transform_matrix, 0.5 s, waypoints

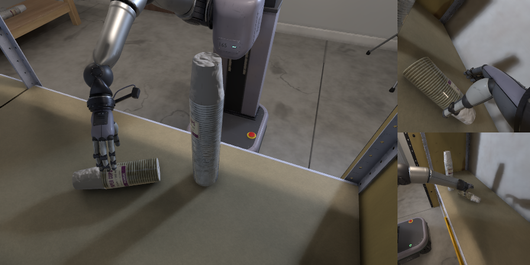R 688 -117 99, 22 14 -97, 82 50 26, 81, tips 12 -11 103, 18 89 104, 4 89 105, -11 90 102. Camera 947 238 588, -62 -28 -73, -39 92 -1
matrix: -0.523 0.824 0.219 0.688 0.852 0.505 0.138 -0.117 0.003 0.258 -0.966 0.099; gripper: 0.081; thumb: 0.012 -0.011 0.103; index: 0.018 0.089 0.104; middle: 0.004 0.089 0.105; ring: -0.011 0.090 0.102

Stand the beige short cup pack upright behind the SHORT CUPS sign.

matrix: -0.523 0.824 0.219 0.704 0.852 0.505 0.137 -0.106 0.002 0.259 -0.966 0.032; thumb: 0.013 -0.011 0.103
